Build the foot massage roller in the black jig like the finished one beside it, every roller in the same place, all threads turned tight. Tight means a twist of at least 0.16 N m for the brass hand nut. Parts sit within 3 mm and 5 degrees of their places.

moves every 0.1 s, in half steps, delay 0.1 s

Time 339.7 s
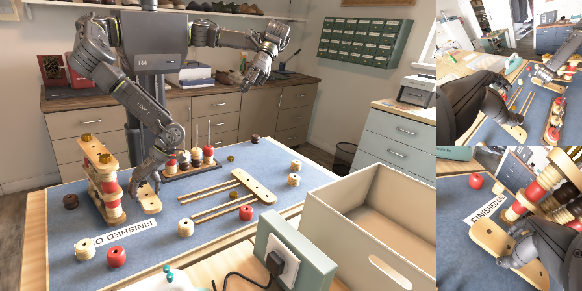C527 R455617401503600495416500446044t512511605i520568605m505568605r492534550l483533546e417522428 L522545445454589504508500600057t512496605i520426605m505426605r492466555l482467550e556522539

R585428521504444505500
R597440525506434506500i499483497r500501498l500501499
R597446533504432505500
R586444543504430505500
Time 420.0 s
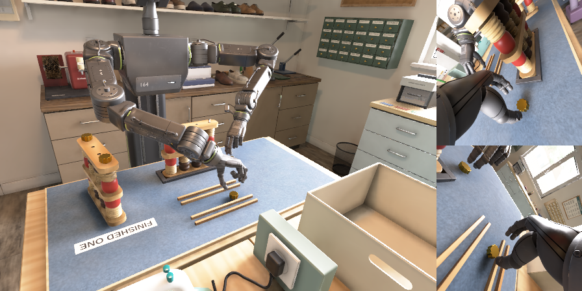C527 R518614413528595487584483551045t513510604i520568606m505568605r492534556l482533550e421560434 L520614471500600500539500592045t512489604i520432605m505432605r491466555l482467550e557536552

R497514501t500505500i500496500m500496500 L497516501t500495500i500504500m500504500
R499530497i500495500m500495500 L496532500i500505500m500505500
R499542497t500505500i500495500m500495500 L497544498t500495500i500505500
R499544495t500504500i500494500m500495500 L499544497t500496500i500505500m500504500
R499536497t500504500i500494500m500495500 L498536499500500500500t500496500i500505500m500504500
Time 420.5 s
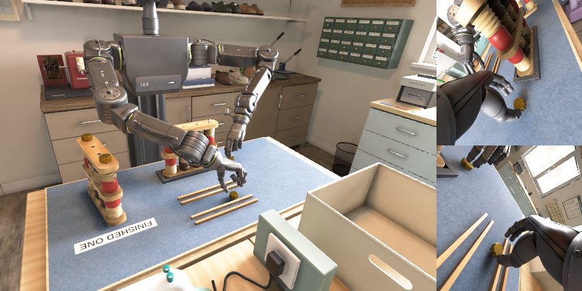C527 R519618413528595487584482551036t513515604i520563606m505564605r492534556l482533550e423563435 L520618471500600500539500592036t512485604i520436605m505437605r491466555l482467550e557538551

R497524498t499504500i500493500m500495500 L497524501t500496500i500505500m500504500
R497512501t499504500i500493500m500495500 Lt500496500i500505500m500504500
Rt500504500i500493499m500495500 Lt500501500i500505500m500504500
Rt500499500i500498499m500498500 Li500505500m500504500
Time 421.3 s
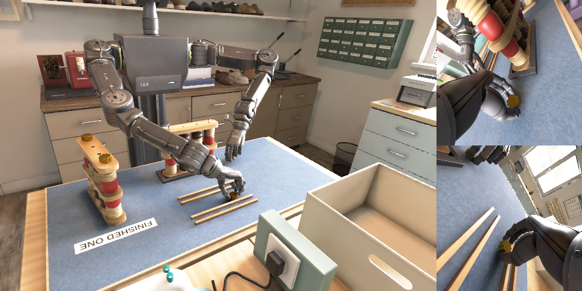C527 R519624412528595487584483551020t513522604i520553605m505556605r492534554l482533549e426566438 L520624470500600500539500592025t512483605i520444606m505447605r491466555l482467550e557541549

R493454503t503529489i498484495m499486494l501500498e486472480 L497468501t501486497i499507498m500504498r500500499l500500499
R486422508500498500500r500500498 L496446502t502477494i499512497m499508496r500500497l501500498
R473398514500492500500r500500498l500500498 L496428502t502481495i499510497
R448384529500484500500 L495418501t502479494i498512496m500510496l501500498
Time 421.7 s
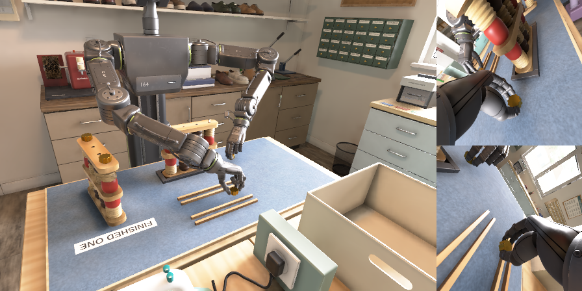C527 R518615412528595486584483551018t512523604i522552606m504555605r492534551l483533547e420559433 L520618470500600500539500592021t512480604i520446606m505447605r491466553l482467549e557537552

R423382543500476500500m501486494r500500498l500500498e406440451 L495416501t502477492i497514495m500511495r500500498l501500498
R408382552500472500500e400442456 L495430501t503474491i497515495m500511495r500500498
R399384556502468501500t505528488i496485494r499501498l500501498e401442466 L496446502t503471489i498516494m500513494r500500498l500500498
R397388559503466499500 L497468501r500500498l500500498
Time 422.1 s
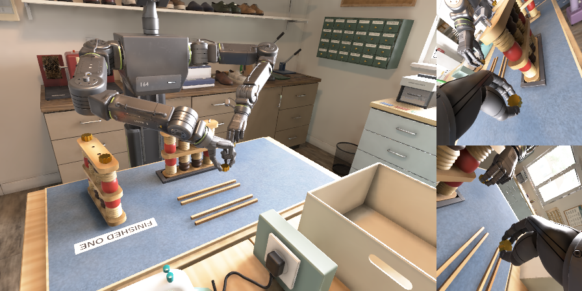C527 R507596419530595489577483562018t511523604i522552606m505555605r492534549l482533544e404549425 L520605471500600500539500592020t512479604i520446605m505448604r492466551l483467547e557533555

R391394561502466501500 Lr500500498
R386406565502466501500 Lr500499498l500500498
R380420568502464501500t505529488r500501499l500501499
R380440568502466501500e409480504
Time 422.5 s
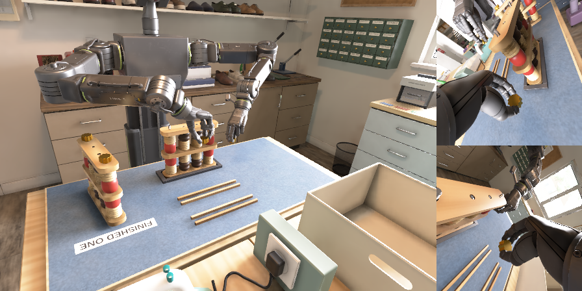C527 R489579429531595495564483575018t512523604i522551605m506555605r491535548l482534543e387543423 L520602470500600500539500592020t511479604i522447605m506448605r492466549l482467544e557532556

R387460563502470501500e413486509 Lt505472489r500499499l500499499
R409478550502476501500e434490509
R432492539502482501500
R461498523502488501500
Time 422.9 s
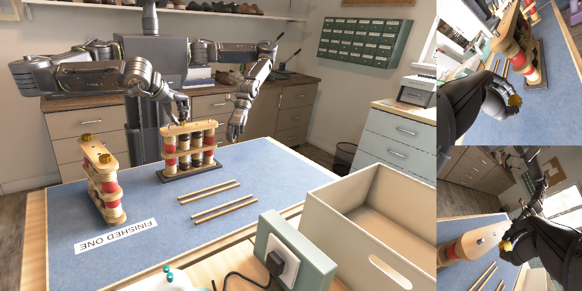C527 R471573439532595500551483584018t512523604i522551605m506555605r491535547l482535542e374541425 L520602470500600500539500592020t512479604i522447605m506448605r492465548l482466543e557532556

Rt506529488r500501500 Lt506472489i496516494m498514493r500499499l500499500
R494498506
hold
hold
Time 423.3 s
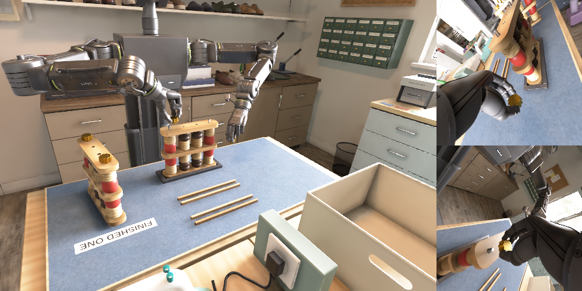C527 R468573441531595502548483586018t513522604i522552606m506555605r492536547l482535542e372541425 L520602470500600500539500592020t513479604i521446605m505448605r492464547l482465543e557532556

hold
Rt505529488i495484493
hold
hold
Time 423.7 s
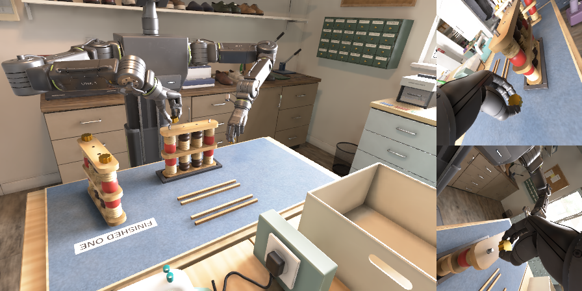C527 R468573441531595502548483586018t513522604i522552606m506555605r492536547l482535542e373541425 L520602470500600500539500592020t514479604i521446605m505448605r492464547l482465543e557532556

hold
hold
R499500502 L499498502
Lt502471489m499512494
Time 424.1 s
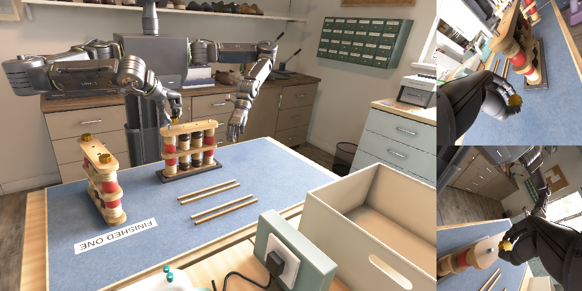C527 R468573441531595502548483586018t514522604i521552605m505555604r492536547l482535542e373541425 L520602470500600500539500592020t514479604i521446605m505448605r492464547l482465543e557532556

hold
hold
R492500502497500505500
R484502500495500509500
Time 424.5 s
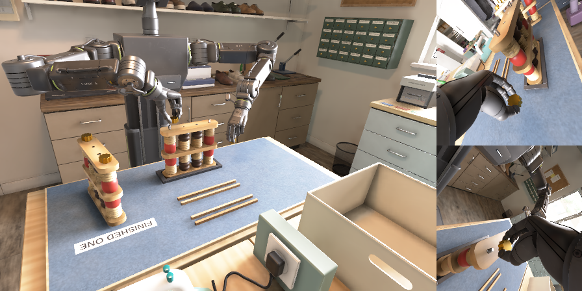C527 R468573441531595502548483586018t514522604i521552605m505555604r492536547l482535542e373541425 L520602470500600500539500592019t513479604i521446605m504448605r492464547l482465543e557532556

R479502499493500512500
R479502499495500513500
R486504501
R493504500 L499500502
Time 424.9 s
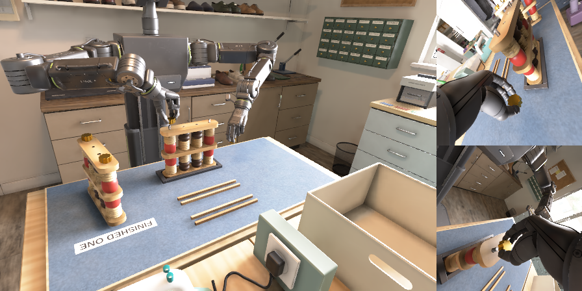C527 R465574441525597499549489587018t515522604i521552605m505554604r492536547l482535542e372539425 L520602470500600500539500592019t513479604i521446605m504448605r492464547l482465543e557532556

R497506501t502529488i497484494m499488495
R499508502
R498510503
R498510503
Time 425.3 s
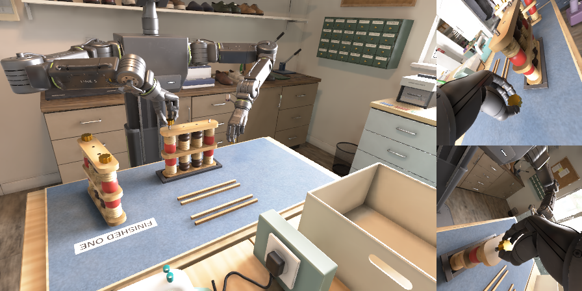C527 R465575441523597499549490587018t513522604i521552606m505555604r492536547l482535542e372540425 L520602470500600500539500592019t513479604i521446605m504448605r492464547l482465543e557532556

R497508501
hold
R499502502 Lt503472489i496517493
hold
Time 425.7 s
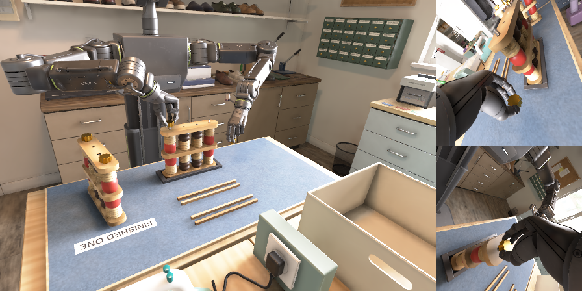C527 R465576441523597499549490587018t513522604i522552605m504555605r492536547l482535542e372541425 L520602470500600500539500592019t513479604i521446605m504448605r492464547l482465543e557532556

hold
L498482503
L498462503
L497434501
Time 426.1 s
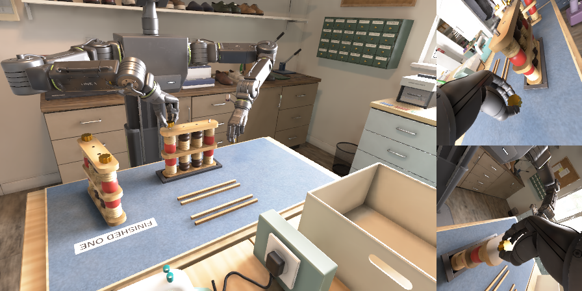C527 R465576441523597499549490587018t513522604i522552605m504555605r492536547l482535542e372541425 L520602470500600500539500592020t512479604i519446605m503448605r492464547l482465543e557532556

L494412499
L483392490501498505500
L466382479501496510500
L443392463501494517500e493450456
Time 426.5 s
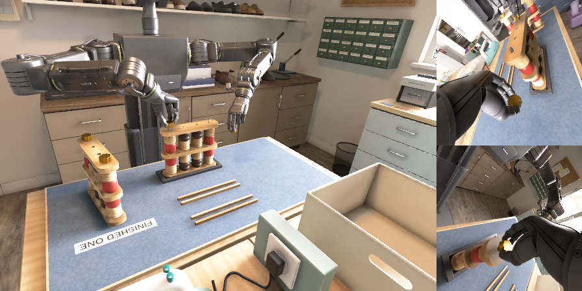C527 R465576441523597499549490587018t513522604i522552605m504555605r492536547l482535542e372541425 L519586469499600500538500592020t512479604i519446605m503448605r492464547l482465543e557527558

L425412450502494520500
L417442443500494519500t502472489m501512494
Ri496484493m500487494 L418468446501494517500
L431488456501494514500
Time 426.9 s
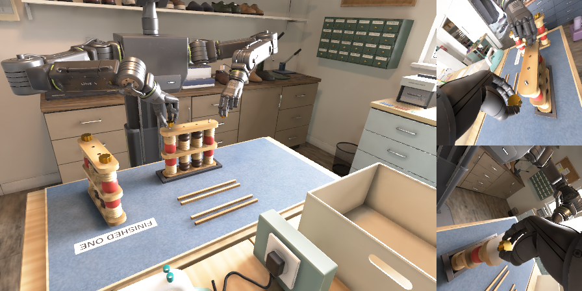C527 R465576441523597499549490587018t513522604i522552605m504555605r492536547l482535542e372541425 L507573461489599501535503594020t512479604i519446605m504448605r492464547l482465543e555520546

L449496469498496511500
L471500482499498506500
L485498493
hold
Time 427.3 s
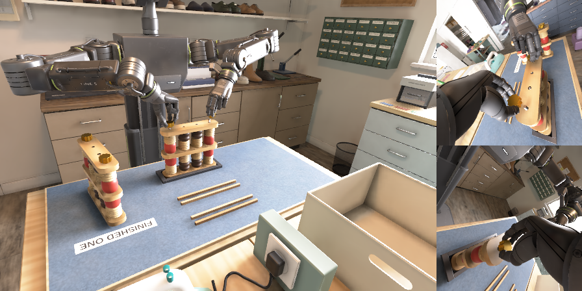C527 R465576441523597499549490587018t513522604i522551605m504555604r492536547l482535542e372541425 L499572456483599501533505594020t511479604i519446605m504448605r492464547l482465543e554519539

hold
hold
hold
hold
L498502511
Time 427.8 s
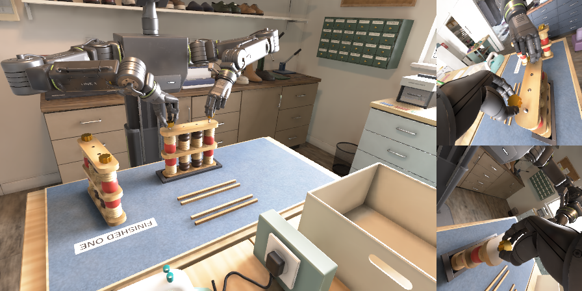C527 R465576441523597499549490587018t513522604i522551605m504555604r492536547l482535542e372541425 L498572455483599501533505594020t511479604i519446605m504448605r492464547l482465543e554519539

L496504519499500497500
L494504522
L495504520
L495506516501500498500
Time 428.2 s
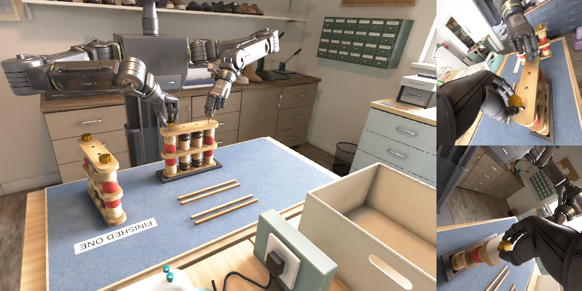C527 R465576441523597499549490587018t513522604i522551605m504555604r492536547l482535542e372541425 L498573458484599500533505594020t511479604i519446605m504448605r492464547l482465543e554519541

L498506508
L498508503
L499508502
L498510503
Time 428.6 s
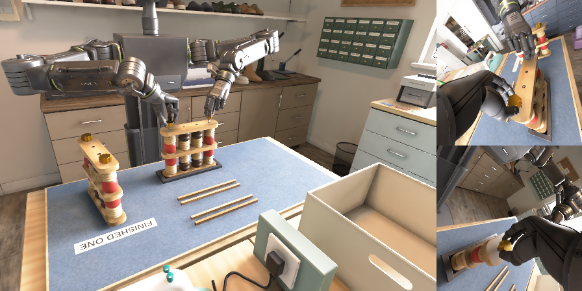C527 R465576441523597499549490587018t513522604i522551605m504555604r492536547l482535542e372541425 L497574459484599501533504594020t511479604i519446605m504448605r492464547l482465543e554519541

L498512503
Rt505529488i495483493
hold
hold
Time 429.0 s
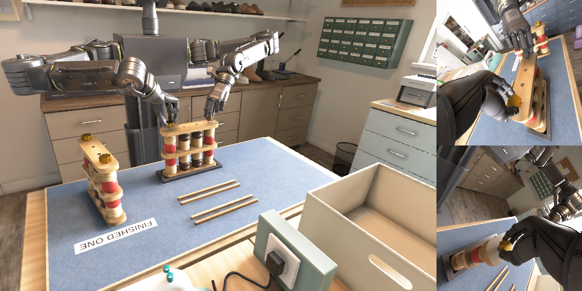C527 R465576441523597499549490587018t514522604i518552605m504554604r492536547l482535542e372541425 L497576459484599501533504594020t511479604i519446605m504448605r492464547l482465543e555520541

Rt503530488i499484494m501488495
hold
Rt500530488
R499500502t499525490i497486494m500491496 L499500502t503476492i499514495m501510496
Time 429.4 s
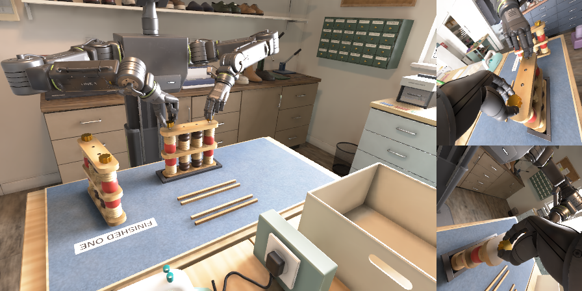C527 R465576441523597499549490587018t515522604i520552605m506554604r492536547l482535542e372541425 L497576459484599501533504594020t511479604i519446605m504448605r492464547l482465543e555520541

R499502502t499522492i497487495m499492497 L499502502t503479493i499513495m501508496
R498504503500516500500t500520494i498489496m499492498 L499502502500518500500t503481494i499512496m500507497
R500504504498546499500t500519495i499490497m499493498 L497502501500548500500t503482495i498511496
R501502505497580501500t501518495 L497502501500584500500t503484496m500506498
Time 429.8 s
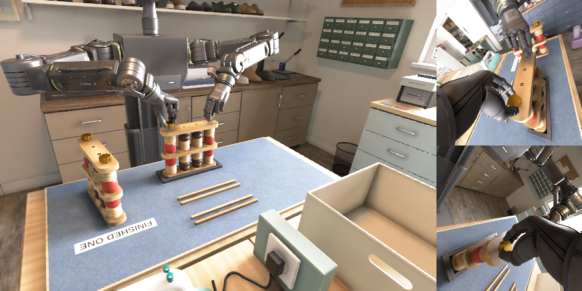C527 R465577441523597497553490584019t512521604i519552605m506555605r492536547l482535542e372541425 L498576459485599502537504593020t511479604i520446605m505448605r492464547l482465543e555521541

R501502505499606502500t502517495i498491497m500493497e452466513 L496502500500612500500t502485496i498511497
R504500505500620500500t503516495 L496502500499630502500i499510497
R504500505501626498500t503515496i499491497 L493502500501638503500t501486497
R506500506500630496500t503514496i499491497 L493502500500634504500t501487497e462524393
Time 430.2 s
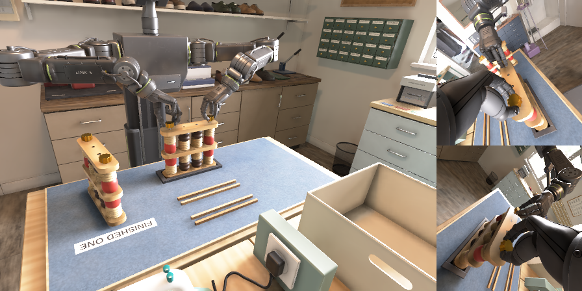C527 R465577441513598483595493531019t511523604i519553605m506557605r492536547l482535542e364535427 L497576459491599512590503544021t512479604i520445606m506447605r492464547l482465543e553529529

R507498504499636495500t504513496e570494481 L493500503501622503500t501488497e452492394
R508496502497634493500e605470477 L495500504501600503500e451460415
R508494502497622493500e626414485 L498500503500570500500e455446435
R508496502498608496500e642342513 L498500503500546500500e461442456
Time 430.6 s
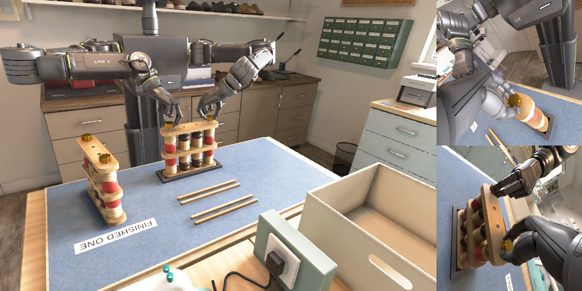C527 R465578441501598478594492466019t511523604i519552605m507557605r492536547l482535542e373534425 L497576459497599515599505489021t512480604i520445605m506448605r492464547l482465543e547528517

R506496501497608498500e660292552 L500500504499526497500e471452471
R502496497495618501500e678284595 L501500505501514498500m499504498
R500494493493624503500t505512497i500495499m499491497e673322620
R498492492493618503500e647378616 L502500504500502500500
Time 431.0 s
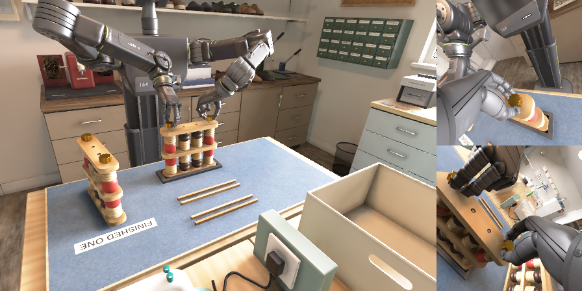C527 R466578441487598483548492413018t512524603i519552605m507557605r492536547l482535542e405498435 L496576459500599516596504473021t512480604i520445605m505448605r492464547l482465543e542519511

R497494493495598501500i499493498e610426596
R498494496497570501500e576456571 Lm500506498
R498494499497544501500t500512497m499491496e547474549 Lt502488497
hold
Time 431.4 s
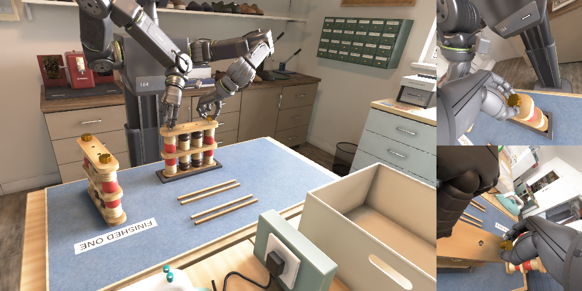C527 R466578441480597489506490401018t515523604i520552605m506556606r492536547l482535542e418489447 L497576459500599516596505473021t511479604i520445605m505447605r492464547l482465543e542519511

L499500502
R496496502
hold
R496496502500500500500
R498498503 L498498503500500500500
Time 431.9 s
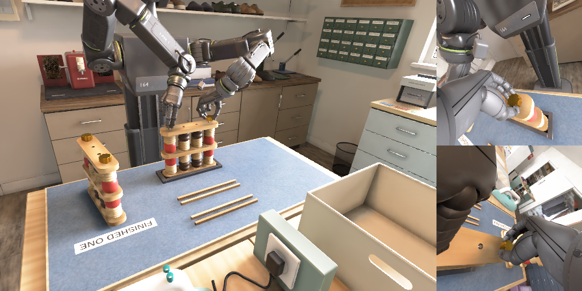C527 R466578441479597491499490400018t515523604i520552605m506556606r492536547l482535542e421487450 L497576459500599516596505473021t512479604i520445605m505447605r492464547l482465543e542519511

Rt499512497
hold
hold
R498498503500500500500
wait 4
R496496502500492500500t499506499i500497499m499495498e497494505 L499500502500492500500t501494499i499506499m500503499
R496496502498484499500t500499500i500499500m500499500e494486510 L500500500498486499500t500501500i500501500m500501500
R496496502497482501500i500501500m500501500 L501500503498482499500i500499500m500499500
